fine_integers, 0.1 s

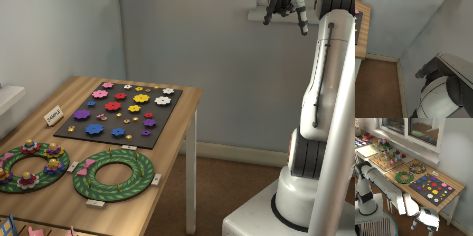R 470 -438 233, 0 0 -100, 100 0 0, 98, tips 21 -16 175, 22 143 178, 8 64 113, -14 56 103, -30 53 103. Base. Camera -297 754 683, 64 -57 -52, -67 -74 -2
47040,-43774,23327,-22218,-22196,-3,9819,2143,-1570,17521,2175,14348,17780,838,6409,11338,-1428,5602,10338,-3043,5276,10340,0,0,0

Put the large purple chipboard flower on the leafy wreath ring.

47053,-43781,23289,-22198,-22201,-13,9754,2119,-1548,17527,2147,14834,17593,838,6209,10538,-1400,5551,9824,-3043,5476,8541,7,23,1
